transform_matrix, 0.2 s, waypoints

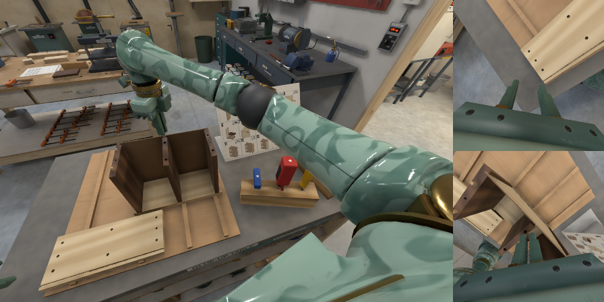R 568 -81 1150, 0 0 -100, 72 -70 0, 6. L 428 359 1011, 40 0 -92, -84 -41 -36, 40. Base. Head -30 45. Camera 106 -40 1479, 61 -35 -71, -50 -87 0
right matrix: 0.695 0.719 -0.002 0.568 0.719 -0.695 -0.002 -0.081 -0.003 -0.001 -1.000 1.150; gripper: 0.006
left matrix: 0.378 -0.837 0.395 0.428 -0.912 -0.411 0.001 0.359 0.161 -0.361 -0.919 1.011; gripper: 0.040
base: 0.000 0.000 0.000
head: -0.525 0.786

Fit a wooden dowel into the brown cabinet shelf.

right matrix: 0.687 0.726 0.003 0.565 0.726 -0.687 -0.010 -0.079 -0.005 0.009 -1.000 1.146; gripper: 0.000
left matrix: 0.391 -0.833 0.392 0.428 -0.906 -0.424 0.003 0.359 0.164 -0.356 -0.920 1.011
base: 0.000 -0.001 0.000
head: -0.522 0.785
